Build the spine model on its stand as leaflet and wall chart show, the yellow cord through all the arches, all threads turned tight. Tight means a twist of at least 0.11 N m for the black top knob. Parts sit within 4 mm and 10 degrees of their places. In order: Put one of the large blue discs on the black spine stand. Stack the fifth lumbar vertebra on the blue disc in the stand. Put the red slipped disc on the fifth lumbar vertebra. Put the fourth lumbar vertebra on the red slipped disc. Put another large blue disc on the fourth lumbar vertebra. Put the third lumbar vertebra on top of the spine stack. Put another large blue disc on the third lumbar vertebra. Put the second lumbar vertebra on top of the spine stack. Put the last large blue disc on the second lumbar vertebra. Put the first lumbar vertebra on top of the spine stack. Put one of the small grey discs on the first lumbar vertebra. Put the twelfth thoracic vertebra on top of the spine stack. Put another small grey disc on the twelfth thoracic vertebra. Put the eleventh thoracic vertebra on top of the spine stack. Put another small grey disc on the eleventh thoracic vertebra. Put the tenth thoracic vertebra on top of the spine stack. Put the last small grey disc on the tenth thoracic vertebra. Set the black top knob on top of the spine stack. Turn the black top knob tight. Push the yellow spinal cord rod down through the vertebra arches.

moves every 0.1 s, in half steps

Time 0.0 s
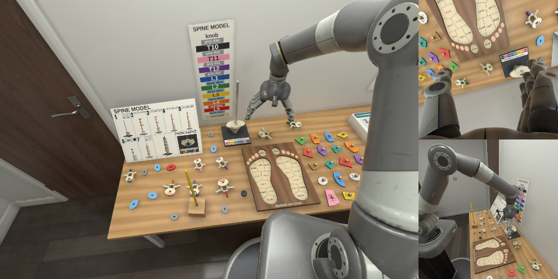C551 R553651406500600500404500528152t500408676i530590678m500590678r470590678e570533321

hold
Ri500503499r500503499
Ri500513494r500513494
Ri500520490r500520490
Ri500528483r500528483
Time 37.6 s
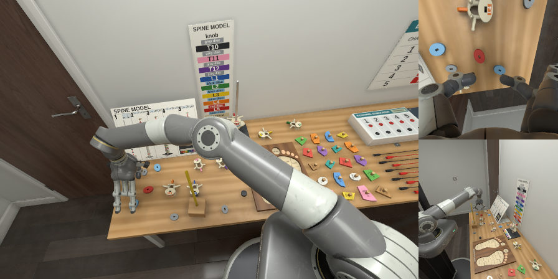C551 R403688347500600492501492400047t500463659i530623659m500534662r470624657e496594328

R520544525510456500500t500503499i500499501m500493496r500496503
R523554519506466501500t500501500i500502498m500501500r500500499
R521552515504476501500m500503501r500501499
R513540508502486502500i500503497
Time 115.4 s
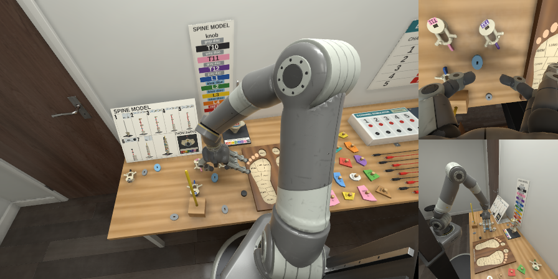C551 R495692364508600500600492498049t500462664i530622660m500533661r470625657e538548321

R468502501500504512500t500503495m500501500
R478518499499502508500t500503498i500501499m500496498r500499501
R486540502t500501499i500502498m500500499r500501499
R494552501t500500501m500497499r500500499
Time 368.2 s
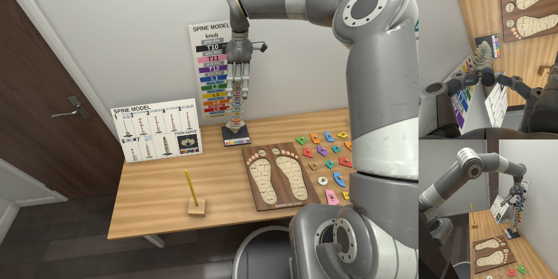C551 R520622431500600500487500401036t500469658i530624657m500528660r470618662e569539346

R500498498500504500500t500512500m500488500
R500498500500508500500t500512500m500488500
R500500500500508500500t500499499m500499499
R500502498500510500500t500499498i500497502m500497497r500504496
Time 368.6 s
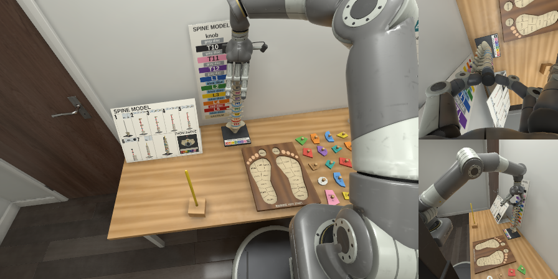C551 R520622431500600500482500402024t500476659i530624657m500523662r470619662e569538346

R498502498500518500500t500501497i500493506m500493495r500501500
R498500500500532500500t500504497i500492506m500492495r500496503
R498498500500560500500i500492506r500494505
R498498500500584500500t500506498i500492506m500491497r500492506
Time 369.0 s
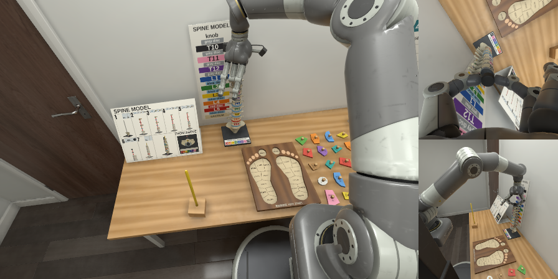C551 R520622431500600500448500414023t500475657i530615664m500521659r470614666e567538346

R498498502500594500500i500492505r500492505e491496497
R498498502500596500500i500492505r500494504
R500498502500596500500i500492505r500495503
R498498502500596500500i500492505m500490496r500493504
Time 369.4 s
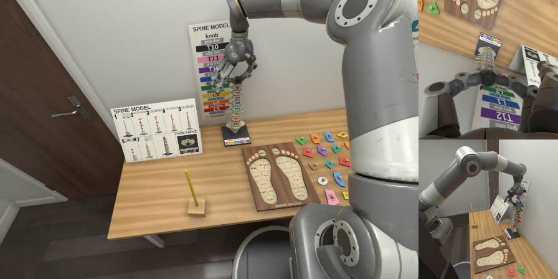C551 R520622431500600500407500462023t500475657i530607670m500522660r470607670e565536345

R500500502500596500500i500492504r500495503e489496496
R501500504500592500500i500492504r500495502
R501498504500576500500i500493504r500496502
R501498504500554500500
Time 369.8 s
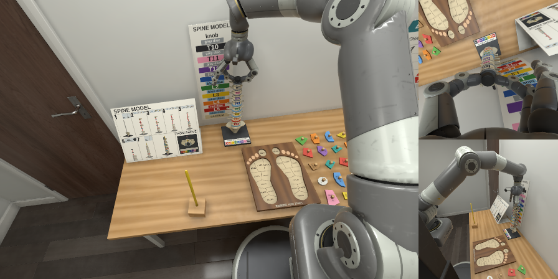C551 R519622431500600500406500533023t500475658i530597675m500521660r470600674e562535344

R500500502500528500500m500491496r500496502
hold
hold
R500500500500500500500
Rr500498501
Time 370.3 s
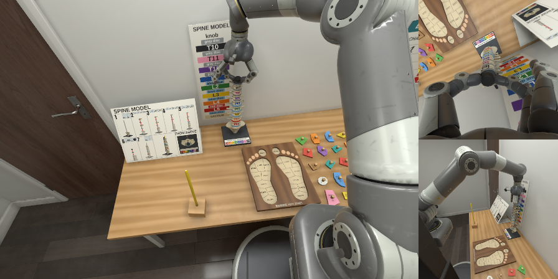C551 R519622431500600500409500541023t500475658i530595676m500521660r470597676e561535343

hold
hold
R500500502500494500500t500505498m500492497r500499500
R503498504500490498500t500502499m500497499
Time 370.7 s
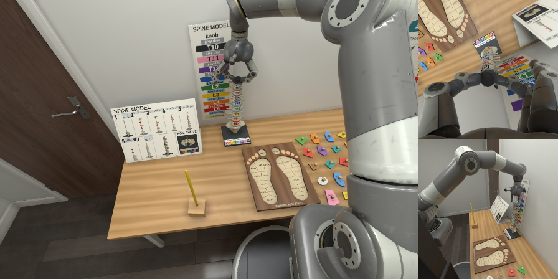C551 R519622431500600500408500539023t500475658i530595676m500521660r470595677e561535343

R503498504500490498500t500499500m500501500r500501500
R502500502500490500500t500498500m500502500
R502500502500480500500t500497500m500503500r500501500
R500500500500466500500t500496500m500504499
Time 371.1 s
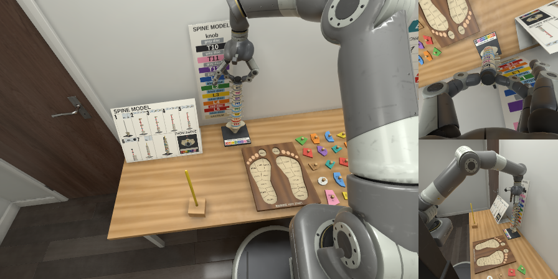C551 R520622431500600500404500528028t500472658i530595676m500524660r470596676e562535344

R500500498500440500500t500496500i500512493m500505500r500512493
R500500498500416500500i500517491m500504500r500520488
R502500498500406500500i500520488r500520487
R502500500500404500500i500516489r500514490e517510507
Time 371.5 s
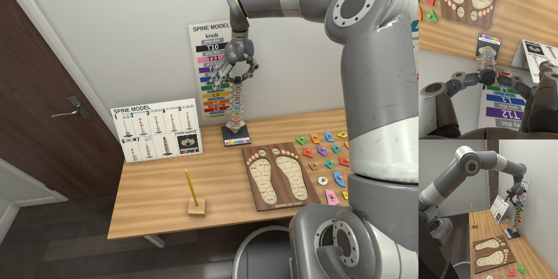C551 R520622431500600500406500465036t500469658i530613666m500528660r470615665e564535344

R500500500500404500500i500512491r500510492
R502500500500404500500i500509493r500507494
R500500498500404498500r500505496
R500500498500408498500i500502498
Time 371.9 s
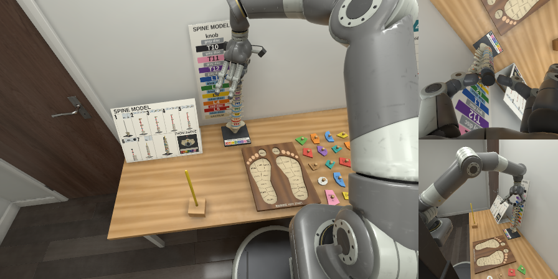C551 R520622431500600500454500411036t500469658i530623658m500528660r470624657e566537345

R500500500500426500500e513508506
R502500500500446500500i500502498
R502500500500472500500
R498500498500492500500
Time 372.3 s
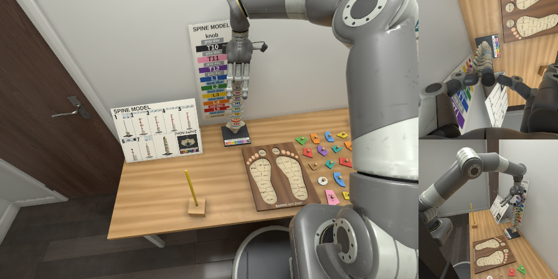C551 R520622431500600500486500401036t500469658i530622659m500528660r470625657e568538346

hold
hold
R502500500500504500500t500505500m500496500
R500500500500508500500m500495500
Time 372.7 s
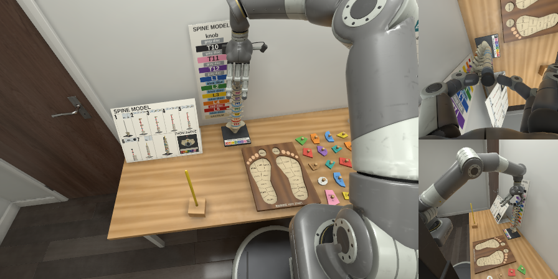C551 R520622431500600500485500401033t500471658i530622659m500527660r470625657e568538346

R500500500500508500500t500505500m500495500
R500498500500506500500t500503500m500495500
Rt500503500m500495500
Rt500503500m500499500
